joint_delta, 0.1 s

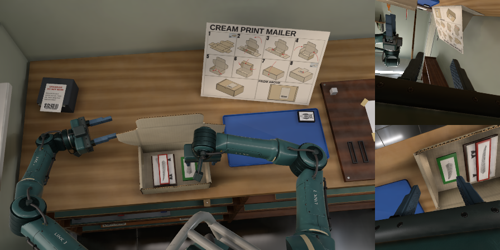R joints 74 19 -78 100 -104 98 -98, 418 -19 127, 1 1 -100, 6 100 1, 72. L joints 81 50 -121 55 25 78 56, 558 269 157, 22 -97 -4, 98 22 0, 54. Torso joints 395. Base. Camera 63 62 1298, 39 -4 -92, -10 -100 0

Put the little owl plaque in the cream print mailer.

R477607517574502504625500 L500500500501500499500500 B500500500
